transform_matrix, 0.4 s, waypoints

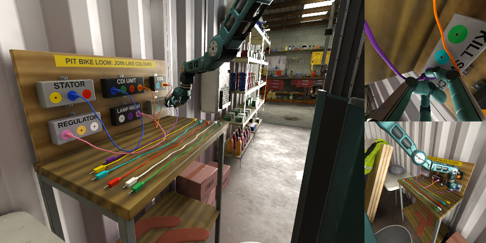R 538 -408 76, 73 -27 -63, 59 -23 77, 21, tips 0 30 107, 7 4 148, -15 9 152. Base. Camera 202 560 267, 25 -93 -27, -97 -25 -2
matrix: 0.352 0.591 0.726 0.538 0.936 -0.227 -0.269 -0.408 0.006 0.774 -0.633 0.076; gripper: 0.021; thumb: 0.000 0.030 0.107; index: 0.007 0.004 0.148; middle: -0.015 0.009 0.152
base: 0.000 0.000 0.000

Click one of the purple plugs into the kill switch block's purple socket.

matrix: 0.350 0.589 0.729 0.554 0.937 -0.224 -0.269 -0.412 0.004 0.777 -0.630 0.077; gripper: 0.005; thumb: 0.000 0.029 0.106; index: -0.007 -0.004 0.137; middle: 0.001 -0.001 0.143
base: 0.000 0.000 0.001
